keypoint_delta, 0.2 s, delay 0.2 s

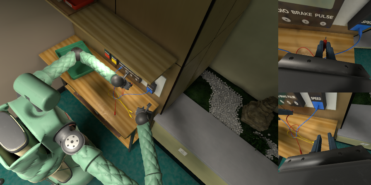R 173 1275 638, 20 68 71, 96 0 -27, 22. L 56 1315 878, 50 77 41, 63 1 -78, 11. Base. Camera 1501, 8 85 52, 100 -10 0

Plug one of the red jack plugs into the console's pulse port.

R500500500 L518508514487491533496492512 B500500500
